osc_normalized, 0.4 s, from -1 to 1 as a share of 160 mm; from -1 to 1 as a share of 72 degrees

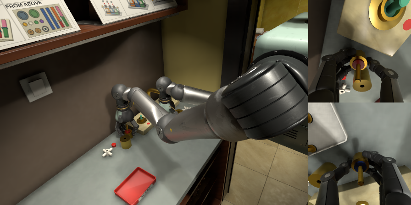R 565 -22 28, 0 -2 -100, 20 98 -2, 34, tips 0 -25 144, 23 15 145, 0 26 147, -23 16 145. L 676 152 29, -1 0 -100, -88 -47 1, 35, tips 0 24 145, 23 -17 144, 0 -29 147, -23 -18 145. Base. Camera -14 564 664, 64 -57 -51, -70 -71 -9

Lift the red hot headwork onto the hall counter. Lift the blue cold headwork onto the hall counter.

[0.000, 0.004, -0.021, 0.000, 0.000, 0.000, 0.70, 0.000, -0.058, 0.022, 0.000, 0.007, 0.000, 0.000, 0.054, 0.014, 0.000, 0.006, 0.003, -0.005, 0.010, -0.013, 0.000, 0.000, 0.000, 0.67, 0.000, 0.059, 0.025, 0.000, 0.000, 0.000, 0.000, -0.073, 0.022, 0.000, -0.012, 0.004, 0.000, 0.000, 0.000]
